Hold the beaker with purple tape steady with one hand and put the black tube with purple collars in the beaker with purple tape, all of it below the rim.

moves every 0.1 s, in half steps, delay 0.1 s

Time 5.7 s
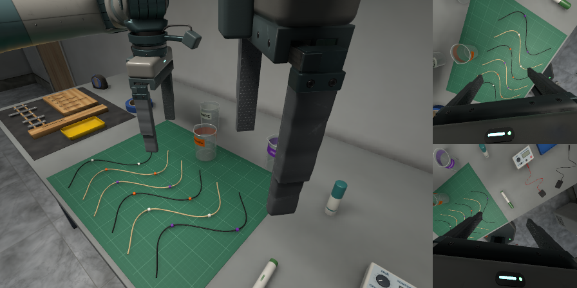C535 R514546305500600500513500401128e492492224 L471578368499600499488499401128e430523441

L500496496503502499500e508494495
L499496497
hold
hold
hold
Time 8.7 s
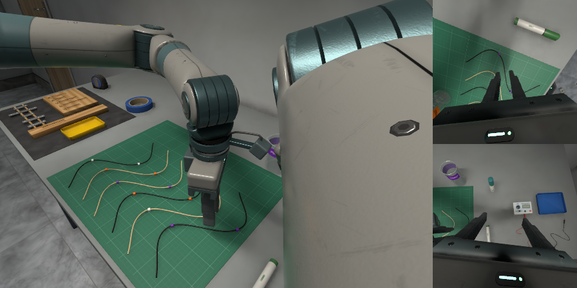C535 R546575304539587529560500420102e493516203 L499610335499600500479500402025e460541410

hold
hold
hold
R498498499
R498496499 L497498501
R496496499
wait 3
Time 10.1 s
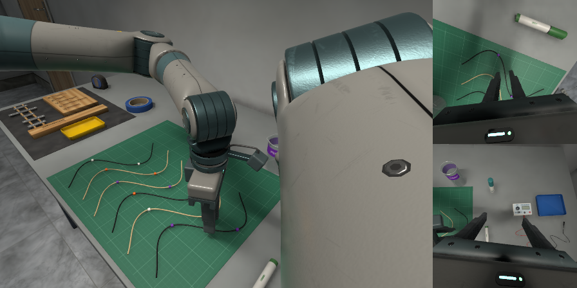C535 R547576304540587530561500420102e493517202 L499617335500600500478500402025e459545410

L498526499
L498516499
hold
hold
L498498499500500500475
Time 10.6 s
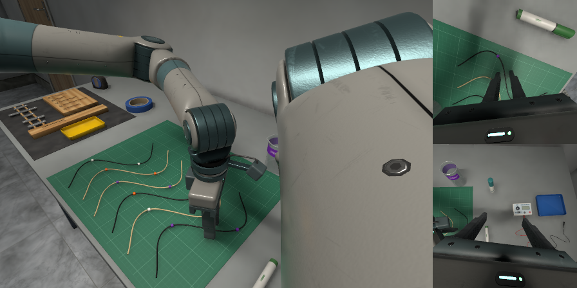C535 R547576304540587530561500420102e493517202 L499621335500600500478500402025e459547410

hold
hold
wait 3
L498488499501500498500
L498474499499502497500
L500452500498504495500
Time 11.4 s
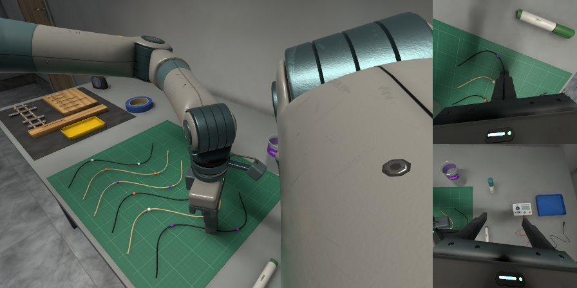C535 R547576304540587530561500420102e493517202 L499620335500600500478500402001e459547410

L500434500498506495500
L501410498496508494500e504448512
L501394498496510494500
L501378498497512492500
L501374498495512490500
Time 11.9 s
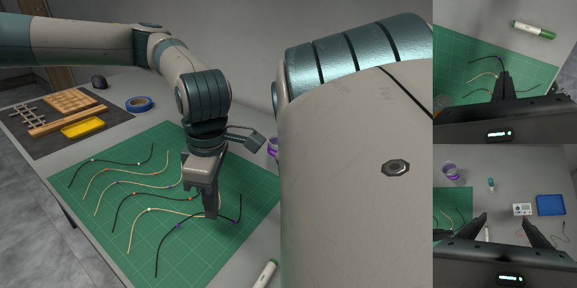C535 R547576304540587530561500420102e493517202 L499605335504600498474499404001e459539413

L501370498495512490500
L501370498495512492500
L503370499495514492500
L506372502495514492500
L514376509495514490500e489434511
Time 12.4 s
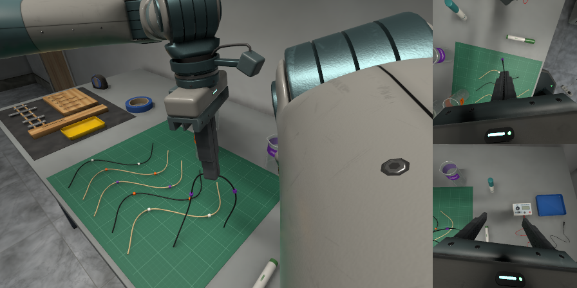C535 R547575304540587530561500420102e493517202 L500576335511599493464497407001e458524416

Re501498503 L521380517495514490500
L535392531495514490500e483448515
R499498504 L548404542494514489500e483470517
R495508519503496497500 L562430556494514489500e483488517
R492512544508490495500 L575442567494514487500
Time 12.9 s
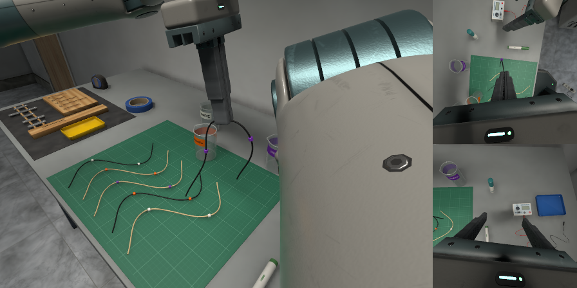C535 R547576304540587530561500421102e493517203 L508549341518597486453497412001e454510420

R485524573514484491500 L584462577496514488500
R481534595518480487500 L588474583496514488500
R477540611519478484500 L592484585495514490500
R476542617522478483500 L592490585495512490500
R476542619522476483500 L592492585496512488500
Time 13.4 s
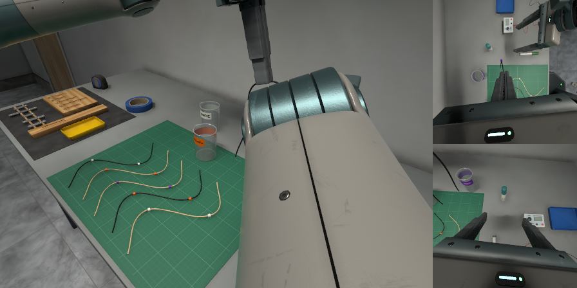C535 R544581320541580543570503428102e494525209 L525542356523595480443497418001e452511423

R474540618524476483500 L592492585496512488500
R474540618524476483500 L591492582496510488500
R478542618524476483500 L586494578497510490500e520492476
R485542618524474481500 L575494567499508491500e522490472
R489542618524474481500 L560494555499508491500
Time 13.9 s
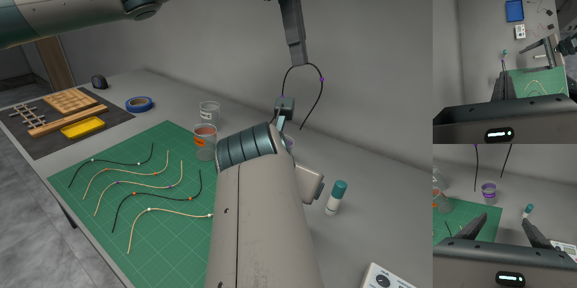C535 R540591348541566563582504443102e495540222 L546541375528592473436497423001e454512421

R498544611524476481500 L545496539
R506540601521478484500 L530496527500502494500
R510534579516484487500 L517496511
R513522554512490490500 L505498504
R509512527507494494500
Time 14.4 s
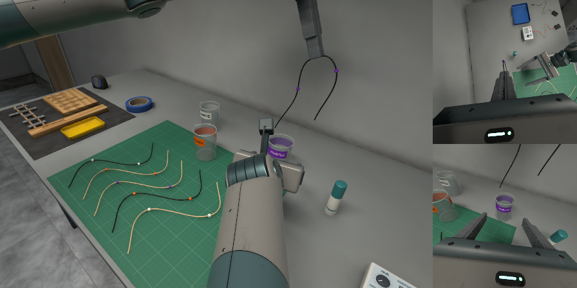C535 R540601372534550579591501459102e492552238 L557540385531591471433499426001e457510416

L497498497
hold
hold
hold
hold
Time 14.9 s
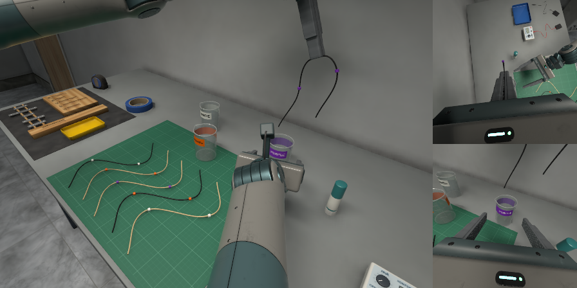C535 R541603376533547582593500462102e491553242 L557540385531591472433500426001e457510416

L497496497
R494498498 L498496495
hold
L498496495500502500500
hold
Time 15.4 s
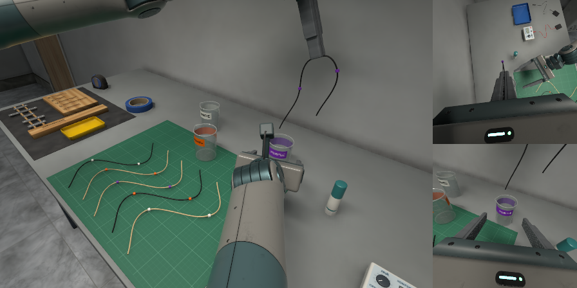C535 R541603376534547582592500462102e491553242 L557540385531591472433500426001e457510416

hold
hold
hold
hold
hold
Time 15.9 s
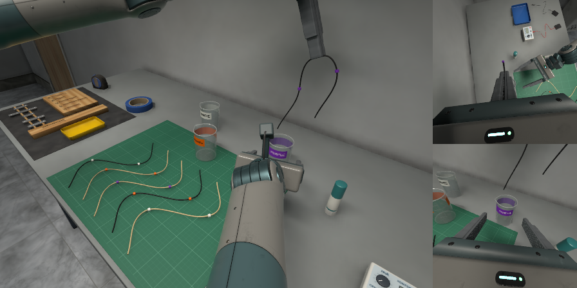C535 R541603376534547582592500462102e491553242 L557540385531591471432500427001e457510416

hold
hold
hold
hold
R504506512
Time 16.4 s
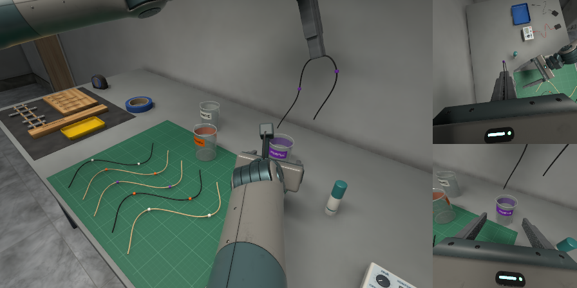C535 R541603376534547582592500462102e491553242 L557540385531591471432500427001e457510416

R509514527
R513524544e495478573
R517528550e494462588
R519530552e489450601
R520526548e483444611
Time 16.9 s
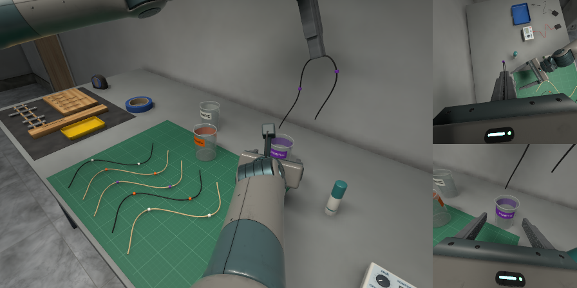C535 R544608384533547582593500462102e490548256 L557540385531591471432500427001e457510416

R517520541 L497496497
R512512530
R507504516
R500500504
hold
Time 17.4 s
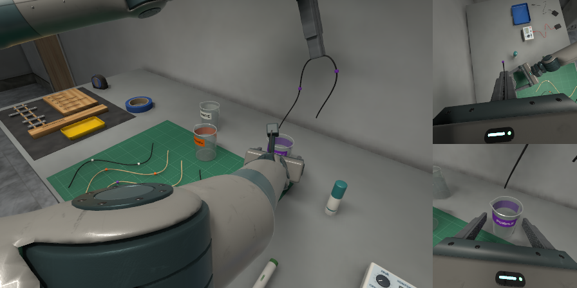C535 R548612392533547582593500462102e486539273 L557540385531591471432500427001e457510416

hold
hold
R491498496500500500462
hold
hold
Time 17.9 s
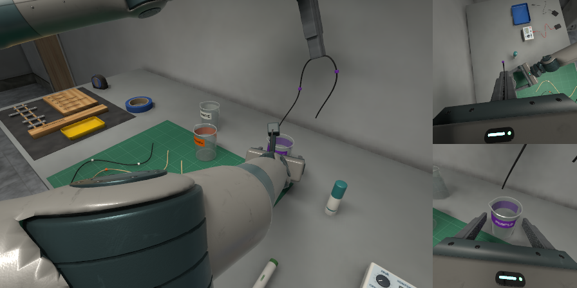C535 R548613392533547582592500462100e486539273 L557540385531591471432500427001e457510416

hold
hold
R493498495500500500495
hold
hold
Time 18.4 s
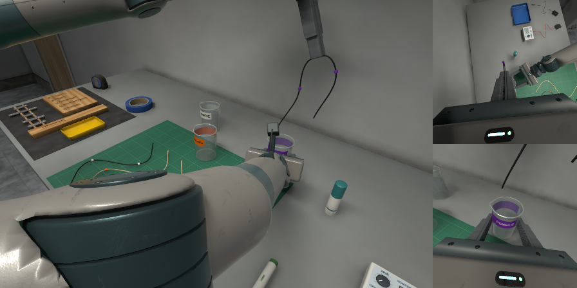C535 R548613393533547582593500462068e486539273 L557540385531591471432500427001e457510416

hold
hold
hold
hold
hold
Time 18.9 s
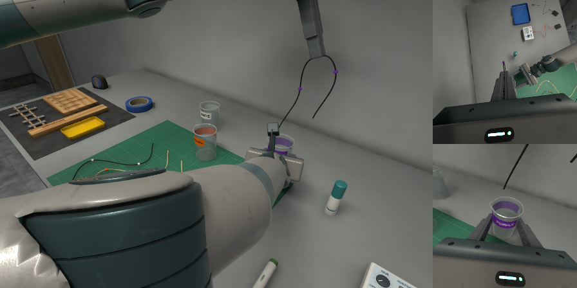C535 R548613393533547582593500462068e486539274 L557540385531591471432500427001e457510416

hold
hold
hold
hold
hold
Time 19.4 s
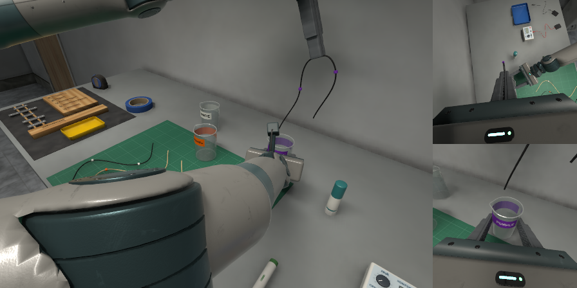C535 R548613393533547582593500462068e486539274 L557540385531591471432500427001e457510416

hold
hold
hold
hold
hold
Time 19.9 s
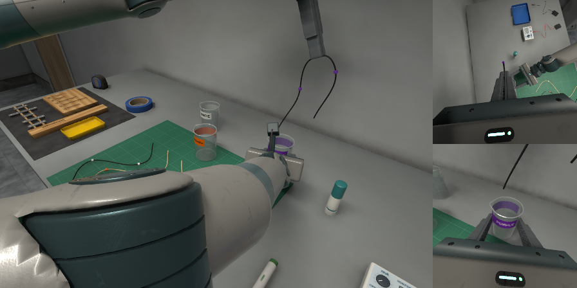C535 R548613393533547582593500462068e486539274 L557540385531591471432500427001e457510416

hold
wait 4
L504514489
L511534483
L512552481
L505556487
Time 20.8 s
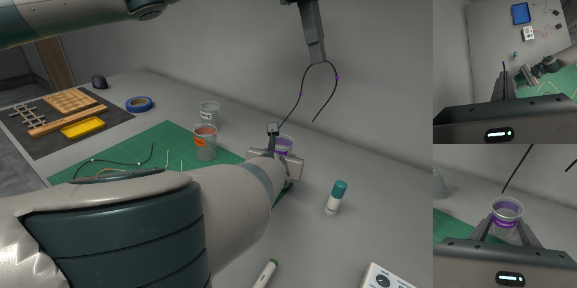C535 R548613393533547582593500462068e486539274 L559545383531591471432500427001e458513415

L487554499
L472546511
L457534522
L449522527
L445516530e457516546
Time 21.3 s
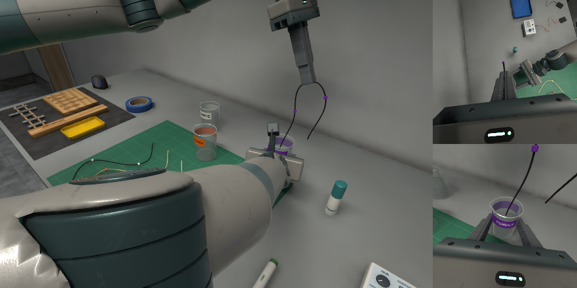C535 R548613393533547582593500462068e486539273 L553555386531591472432500426001e452520423

L445516530e455512545
L449522527
L457532524
L473544513
L489554502499498502500
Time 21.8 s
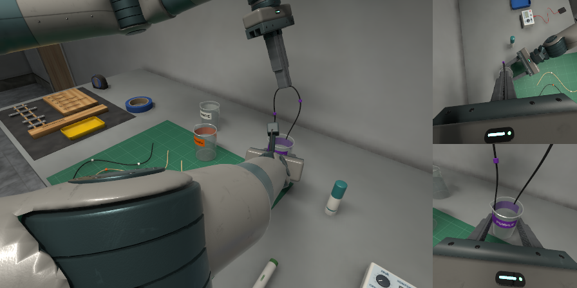C535 R548613393533547582593500462068e486539274 L543562392531591471432500426001e443524432

L499548497502488507500
L502538494504478512500
L504528495507470516500
L504526495508464518500
L504526495507460520500
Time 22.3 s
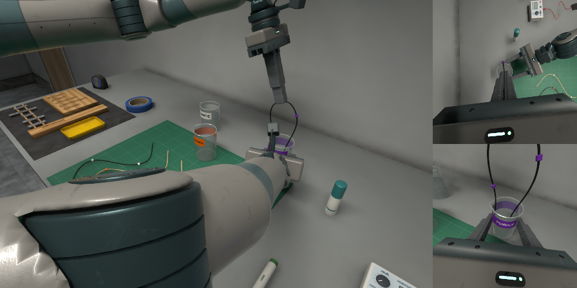C535 R548613393533547582593500462068e486539274 L544571392527594479446497416001e445526429

L505528493507460520500
L505528493507460522500
L505528493507460520500
L503526493506458517500
L501522496505458515500e527498468
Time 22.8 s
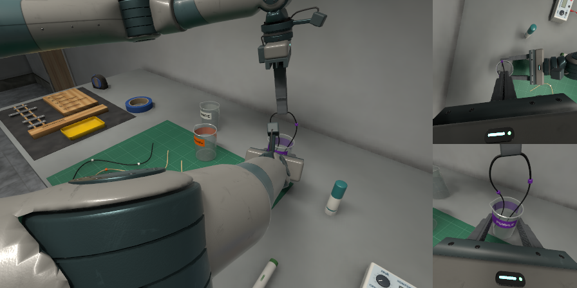C535 R548613393533547582593500462068e486539274 L545577391517598490472495404001e452526423

L501518496501456509500e522500476
L501514496500456506500e516504480
L501514496499456504500e515506484
L501514498499456504500
L501514498499456504500
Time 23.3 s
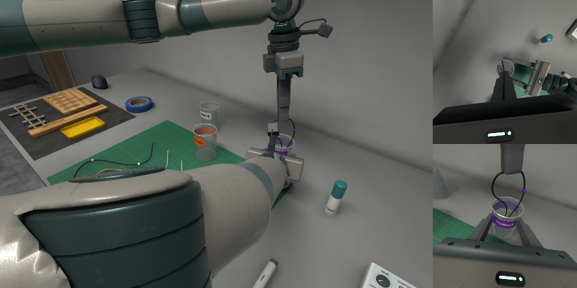C535 R548613393533547582593500462068e486539274 L546582391513599496510494401001e456526418

L499512497499454504500
L500512496499454504500
L500514496499456504500
L499514497499456504500
L499514497499456504500
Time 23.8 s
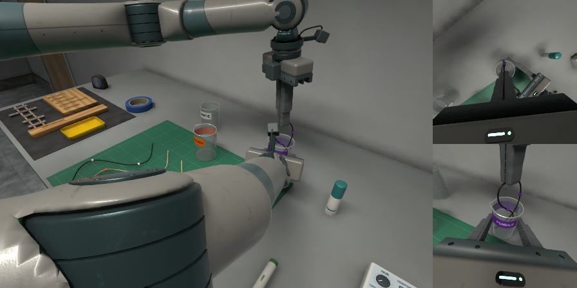C535 R548613393533547582593500462068e486539273 L546586390511599498541494409001e458528417

L499514497499454504500
L499514497498454506500
L499512497498454506500e514504480
L499512497499456504500e513500483
L499512497499456504500
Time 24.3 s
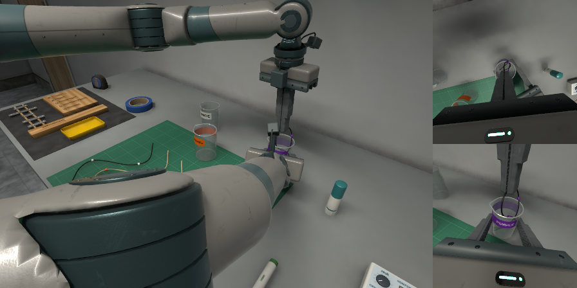C535 R548613393533547582593500462068e486539273 L546589390507600500571495429001e460530414

L500512496499456504500
L500512496499456504500
L500514496499454504500
L499514497499454504500
L499514497499454504500
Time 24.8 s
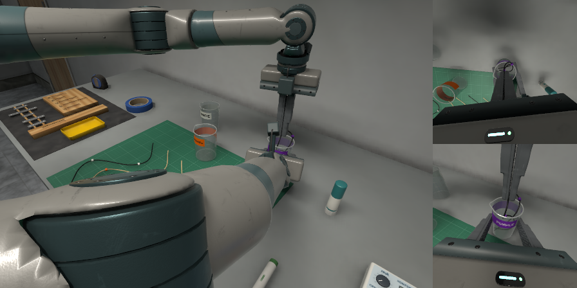C535 R548613393533547582593500462068e486539273 L547593390504600501591497458001e461531411

L499514497499456504500
L498514495499456504500
L500520496499456504500
L500528496499456502500
L499540497500454500500
